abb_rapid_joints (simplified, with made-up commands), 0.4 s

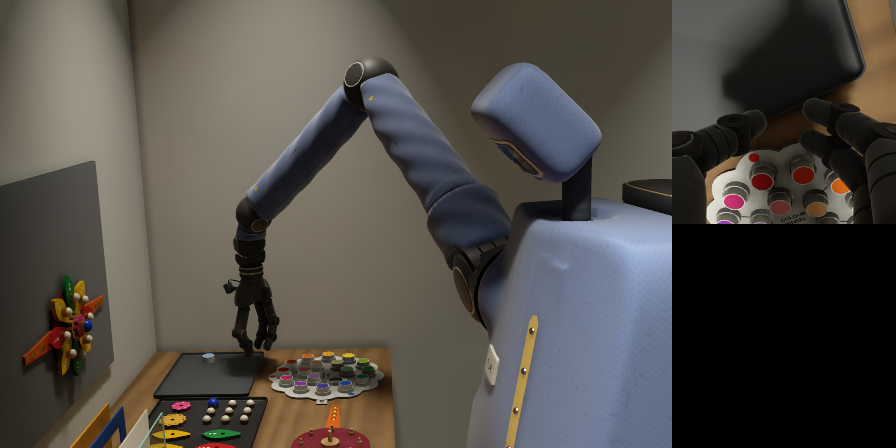R joints -15 131 -40 97 -28 33 -122, 464 -902 65, 0 0 -100, -66 -75 0, 31, tips 0 -27 177, 15 26 178, -15 26 178. Torso joints 572. Base. Camera 523 941 707, -14 -97 -18, -99 15 -4
MoveAbsJ [-15.1,130.8,-40.0,96.6,-28.2,33.0,-122.0], v10, fine, tool0;
g_MoveTo 30.6;
Set_thumb [0.0,-27.4,176.9];
Set_index [15.2,25.7,178.1];
Set_middle [-15.2,25.9,178.0];
Set_torso [572.3];
Set_base [0.0,0.0,0.0];

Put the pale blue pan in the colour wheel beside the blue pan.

MoveAbsJ [-28.9,128.9,-28.7,81.3,-28.9,40.1,-122.2], v300, fine, tool0;
g_MoveTo 30.8;
Set_thumb [0.0,-27.5,176.8];
Set_index [15.2,25.4,178.0];
Set_middle [-15.2,25.3,177.9];
